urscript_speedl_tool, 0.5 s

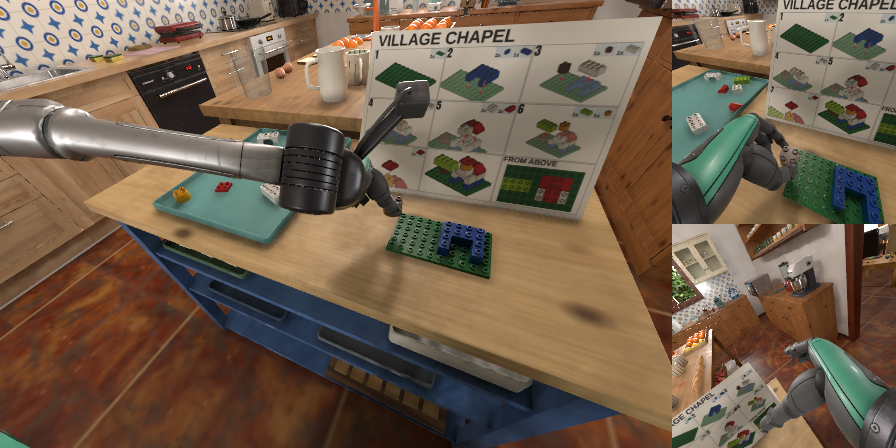R 393 -88 141, -22 54 81, 97 1 26, 96, tips 15 -12 123, 21 106 124, 4 106 125, -13 107 122, -28 104 102. L 65 262 316, 56 81 14, 24 0 -97, 15, tips 16 -26 124, 17 -66 125, 7 -45 62, -10 -43 56, -22 -41 51. Base. Head 16 26. Camera 336, -6 69 72, 100 9 0

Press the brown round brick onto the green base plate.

speedl(in_tool([0.000, 0.000, 0.000, 0.00, 0.00, 0.00]), a=5) # right
rq_move(0) # right
set_thumb([0.000, 0.000, 0.000]) # right
set_index([0.000, 0.000, 0.000]) # right
set_middle([0.000, 0.000, 0.000]) # right
set_ring([0.000, 0.000, 0.000]) # right
set_little([0.000, 0.000, 0.000]) # right
speedl(in_tool([0.014, 0.033, 0.082, -0.09, 0.00, 0.15]), a=5) # left
rq_move(254) # left
set_thumb([0.000, 0.000, 0.000]) # left
set_index([0.000, 0.000, 0.000]) # left
set_middle([0.000, 0.000, 0.000]) # left
set_ring([0.000, 0.000, 0.000]) # left
set_little([0.000, 0.000, 0.000]) # left
set_base([0.000, 0.000, 0.000])
set_head([0.00, 0.00])
